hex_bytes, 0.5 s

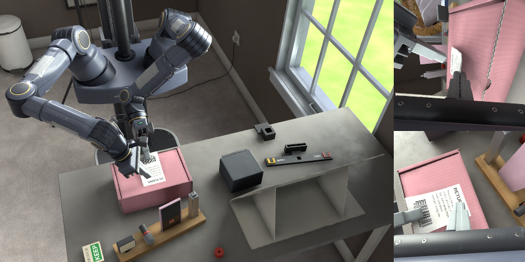R -154 1055 821, 50 87 4, 6 1 -100, 0. L -161 1064 904, 28 50 -82, -16 87 47, 0. Base. Camera 1179, 1 72 69, 100 -1 0

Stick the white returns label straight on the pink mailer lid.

7E07F19797F68177F1FF57FE874821800800800E17800800800
